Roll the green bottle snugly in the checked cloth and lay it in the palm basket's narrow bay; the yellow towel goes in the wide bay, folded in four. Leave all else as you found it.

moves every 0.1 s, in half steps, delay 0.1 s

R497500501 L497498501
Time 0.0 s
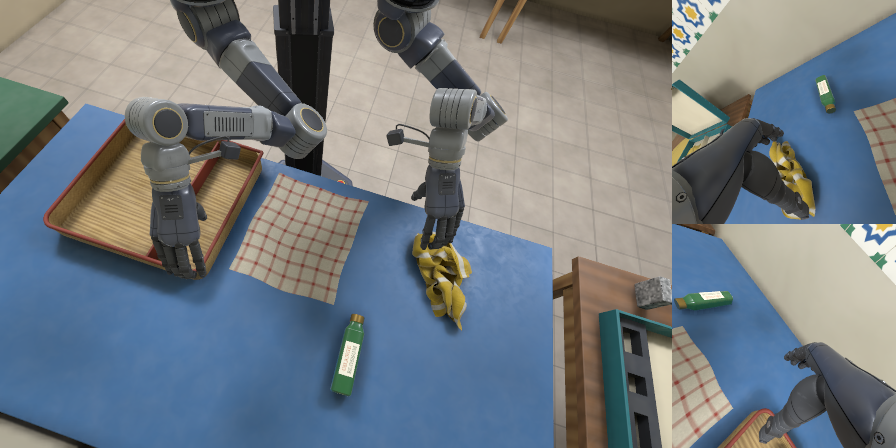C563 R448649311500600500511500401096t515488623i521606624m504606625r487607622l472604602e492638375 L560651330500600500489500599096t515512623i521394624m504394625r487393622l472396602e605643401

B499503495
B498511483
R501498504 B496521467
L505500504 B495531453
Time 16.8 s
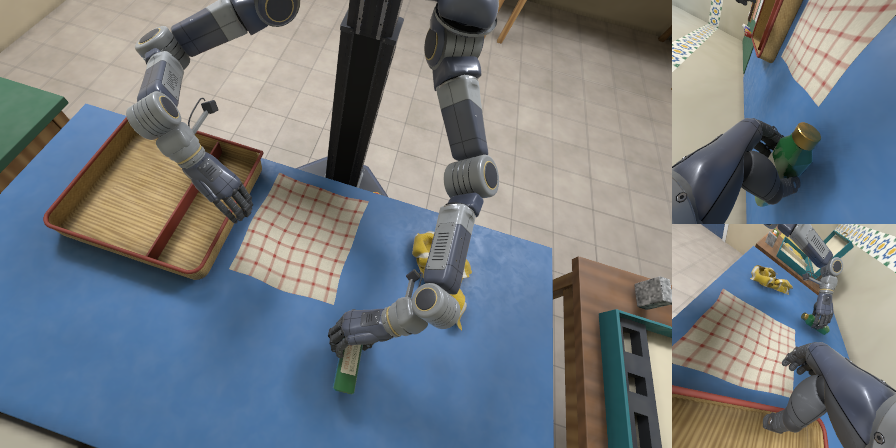C563 R454669347500600500585500447074t515503624i521591626m504591625r488592622l472595606e408638430 L527690271490591459597500477040t516481624i522427626m505426625r488427622l473432610e588641352

R506506483500496500500t500505500i500499500m500499500r500495500l500493502 L486466539500474500500e544512518
R506506483500496500500t501517499i500494500m500497500r500497500l500495501 L480484544500468500500e536516519
R506506483t500499500i500500499m500499500 L477490547499466502500e530514517
R506508483499498502500t501512498i500491499m500493499 L474494548499466502500
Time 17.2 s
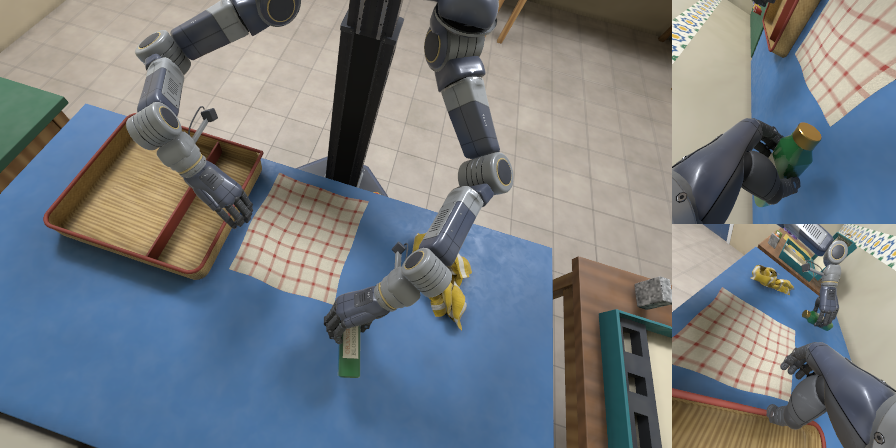C563 R455671343500600501586500449052t515517624i521583626m504584625r488583622l472585609e409638426 L524684279500591458600499497040t516482624i521427626m505426625r488427622l473432610e598643356

R508508484499496502500t499495500i500499500m500498500 L475494546499464502500
R505506485500496500500 L477494547500464500500
R505506485498496499500 L477494547500464500500
R506506483498496499500i500501500 L475494546500464500500
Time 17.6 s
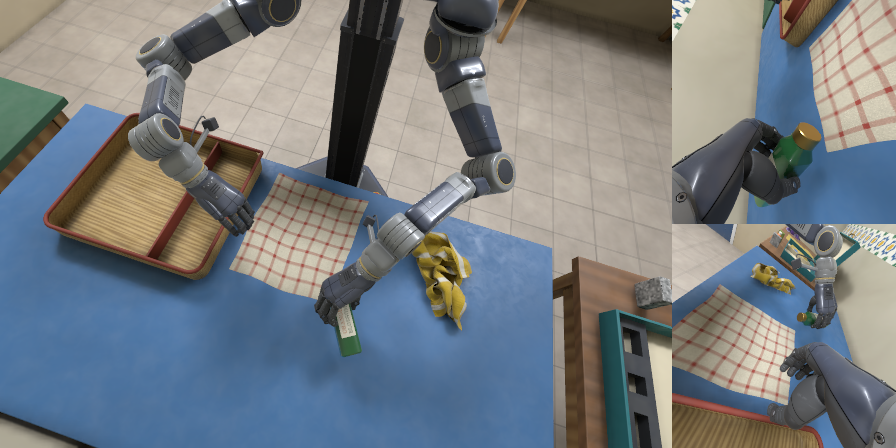C563 R456673339500600501587500452052t515514624i521580625m504581625r488582622l473584609e411638421 L519684289511591459597500524040t516482624i521427626m505426625r488427622l473432610e601646359

R506506483 L475496546500464500500
R505506485500498500500 L477494545500464500500t498473493m500509498
R507506486500496500500 L477494545500464500500e468510495
R508506484500496500500 L478494543500464500500e462508493
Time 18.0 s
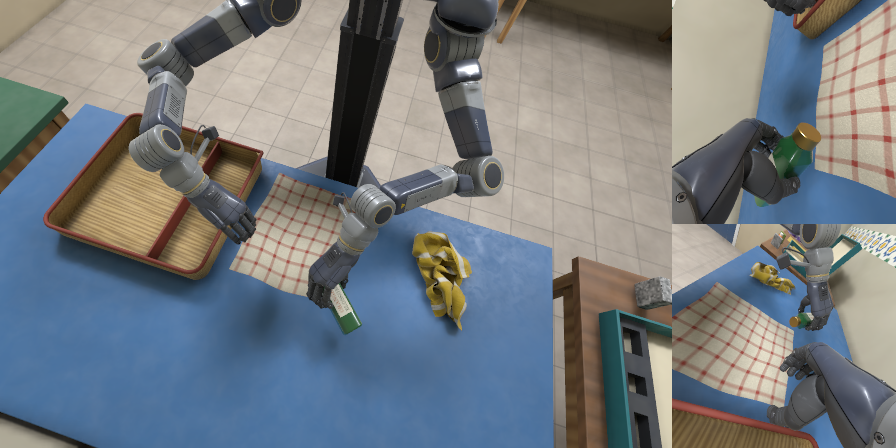C563 R457675335500600500589500454054t515512624i521581625m504581625r488582622l473584609e413638417 L513683299521591464587500550040t516482624i521427626m504426626r488427622l473432610e597650360

R506506483499496502500 L478496543498464499500e455508494
R506506483499496502500 L478494543498464499500t499475493i500515496e450506492
R505506485 L477494545500464500500e446504491
R508506484500496500500 L477496545500464500500
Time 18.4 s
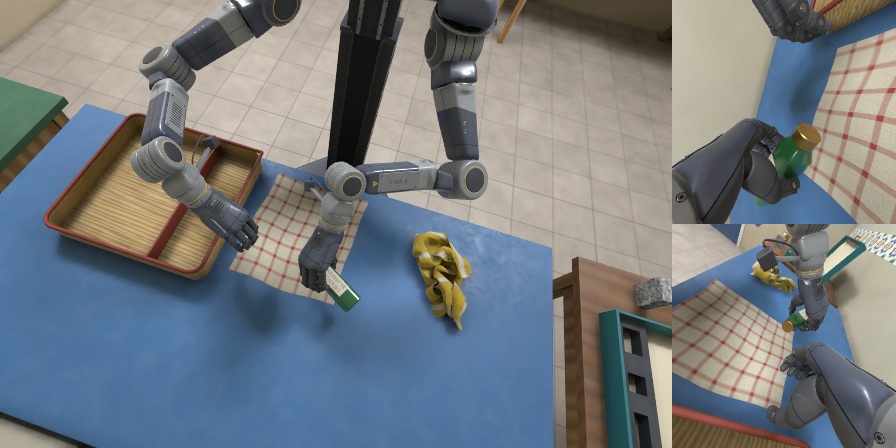C563 R458676331500600501590501457054t515512624i521581625m504581625r488582622l473584609e415637413 L508683309530591471569500572040t515482624i521427626m504427626r488427622l473432610e588652359

R506506483 L478494543498464499500t499472493m500509497
R506506483498496499500 L480494544498464499500t500469492i499515496
R506506483 L479496546501464498500i499516496
R508506484500496500500 L475500551501468498500m500510497
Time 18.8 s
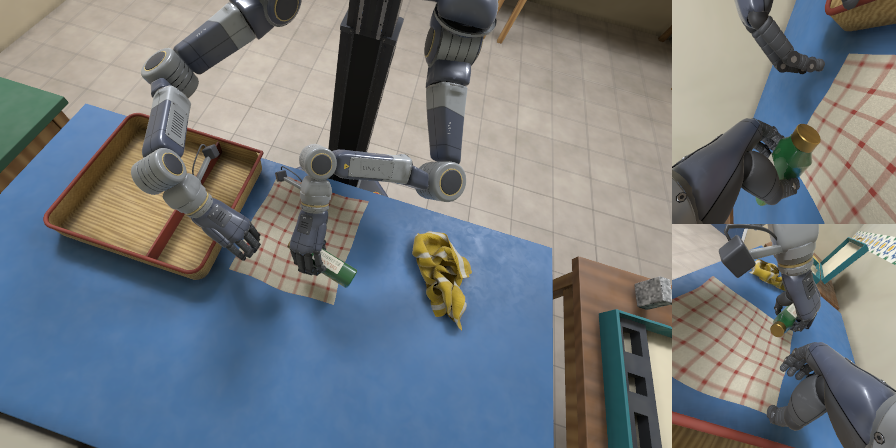C563 R460678326500600500591500459054t515512624i521581625m504581625r488582622l473584609e417637409 L504683319537591480547501588040t515482624i521428625m504427626r488427622l473432610e575653358

R507506486 L473506556500476500500
R507506486500496500500 L469516567500486500500
R508506484 L466526577500492500500e455510518
R508506484499496502500 L470532570e463510519
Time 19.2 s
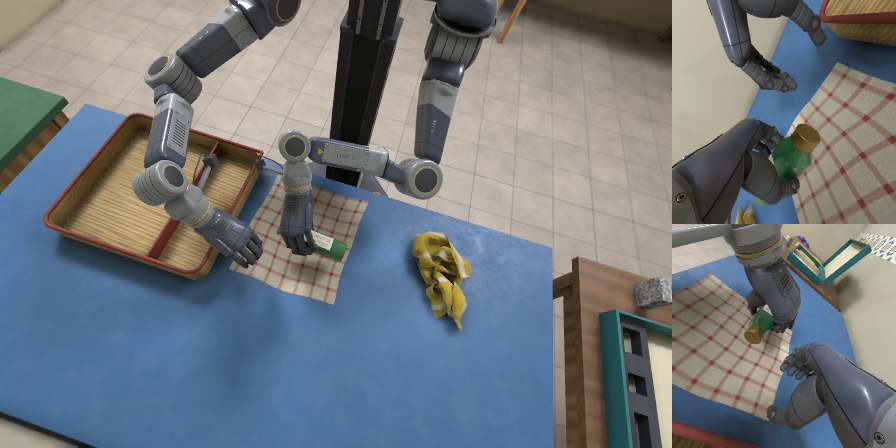C563 R461680322500600501592500462054t515512624i521581625m504581625r488582622l473584609e420636405 L497686333540591486532500595040t515482624i521428625m504427626r488427622l473432610e563655360

R508506484 L478534556e474512518
R508506484500498500500 L487536536
R507506486500498500500 L495534515
R506504489498496499500 L501526504
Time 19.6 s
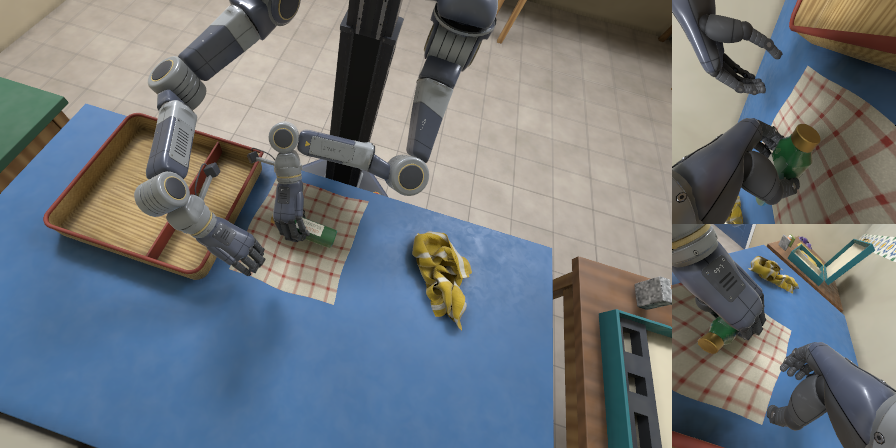C563 R462682318500600501593500464054t515512624i521581625m504581625r488582622l473584609e424635400 L492694343540591487531501595040t515482624i521428625m504427626r488427622l473432610e557658364

R503500492 L501516503t501470492i499515496
R503498497 L501506503
hold
hold
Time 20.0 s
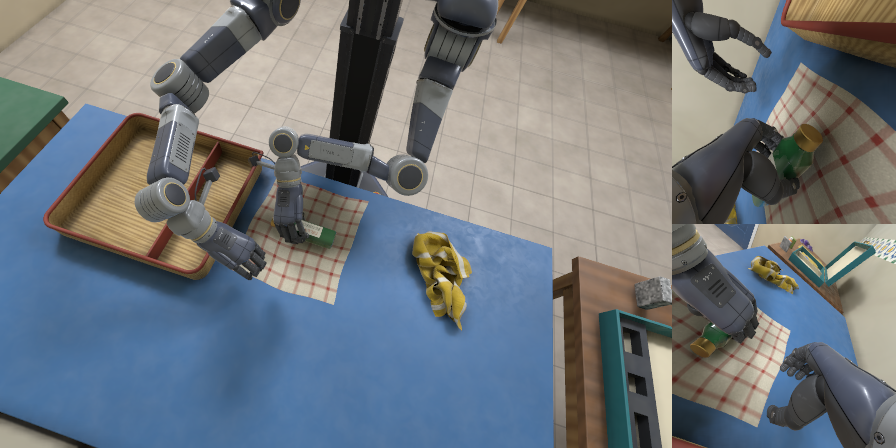C563 R463682317500600500594500465054t515512624i521581625m504581625r488582622l473584609e426635398 L492697343540591487531500595040t515482624i521427625m504427626r488427622l473432610e557659366

L502498501
hold
L503498499
hold
hold
L504498501500500500500
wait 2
L502500501t500482497i500509499m500505499r500502500
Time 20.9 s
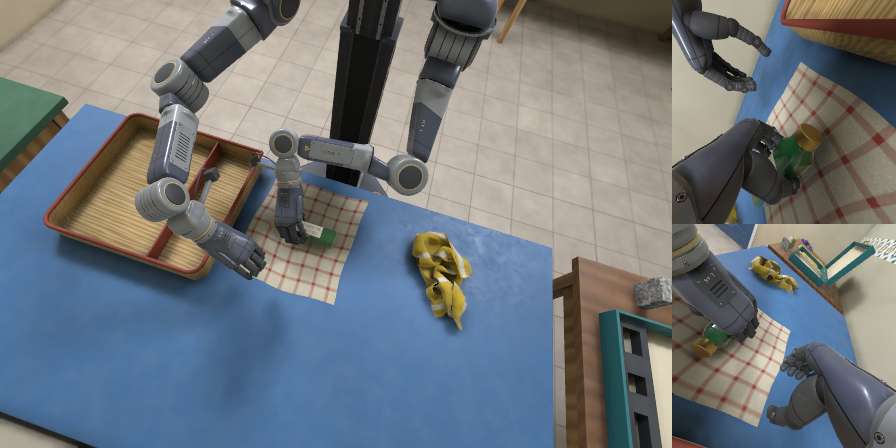C563 R463682317500600500594500465054t515512624i521581625m504581625r488582622l473584609e426635398 L492698343540591487531500595040t515482624i521427625m504427626r488427622l473432610e558660366

Lt500498500i500501500m500501500r500501500
R501500503 Lt500501500i500499500m500499500r500499500l500498500
Lt500502500i500497500m500497500r500497500l500497500
Lt500503500i500496500m500496500r500495500l500495500
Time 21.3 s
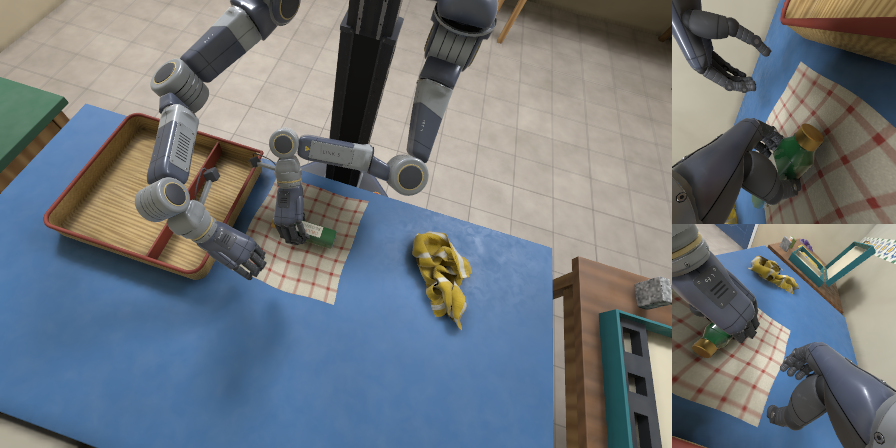C563 R463682317500600500594500465054t515512624i521581625m504581625r488582622l473584609e426635398 L492698343540591487531500595044t516485625i521426626m504426626r488427622l473431610e558660366

Lt499505500i500493500m500493500r500493500l500490500
Lt499506500i500493500m500492500r500492500l500485500
Lt499504500
Lt500501500
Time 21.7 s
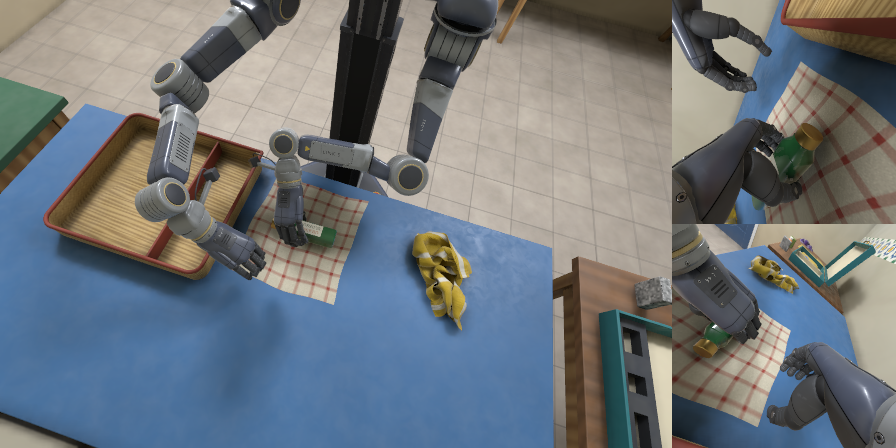C563 R463682317500600500594500465054t515512624i521581625m504581625r488582622l473584609e426635398 L492698343540591487531500595057t515490625i521418626m504418626r488418622l472417610e558660366

hold
L501500503
hold
R502500501
L503496503
R503500503 L501486503
R503502503 L499466502
